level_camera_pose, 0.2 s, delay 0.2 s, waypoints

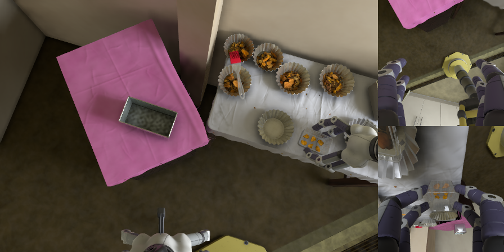R 523 1260 179, -46 87 20, -41 0 -91, 73, tips 29 -46 234, 29 52 234, -29 49 235, -29 -49 235. L -61 978 -161, 0 100 0, 100 0 -1, 202, tips 29 117 235, 29 -117 235, -29 -117 235, -29 117 235. Camera 2039, 1 98 19, 100 -1 0
R631815295454587520459500409073t500500500i500500500m500500500r500500500 L485745210500600500600500499202t500500500i500500500m500500500r500500500

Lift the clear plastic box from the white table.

R631811295454587520460500408051t500507498i500488498m500487497r500512497
